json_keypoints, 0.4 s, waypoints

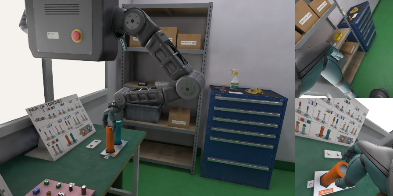R 186 -61 156, 1 0 -100, 53 85 0, 59, tips 15 10 124, 23 84 125, 6 84 125, -10 40 66. L 680 99 588, 0 1 -100, -82 58 0, 96, tips 15 12 123, 21 -106 124, 4 -106 125, -13 -107 122. Base. Camera -742 -505 563, 94 24 -22, 26 -97 4
{"right": {"points": [185.2, -60.1, 276.1, 165.4, -93.9, 156.0, 207.4, -27.2, 156.2], "thumb": [15.0, 9.8, 124.2], "index": [23.4, 83.6, 125.4], "middle": [6.4, 83.7, 125.5], "ring": [-9.8, 40.0, 66.1]}, "left": {"points": [680.0, 97.6, 708.5, 632.9, 132.1, 588.7, 727.5, 65.0, 588.3], "thumb": [15.1, 12.0, 123.1], "index": [21.1, -105.7, 124.2], "middle": [4.0, -106.2, 125.3], "ring": [-12.5, -106.9, 121.5]}, "base": [0.0, 0.0, 0.000]}

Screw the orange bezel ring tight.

{"right": {"points": [185.8, -60.6, 276.1, 194.3, -99.4, 156.1, 178.6, -21.7, 156.1], "thumb": [15.2, 9.6, 124.3], "index": [24.3, 83.7, 125.4], "middle": [6.4, 83.8, 125.5], "ring": [-9.8, 39.8, 65.2]}, "left": {"points": [680.0, 97.9, 707.9, 632.6, 131.8, 588.0, 727.9, 65.6, 587.8]}, "base": [0.0, 0.0, -0.001]}
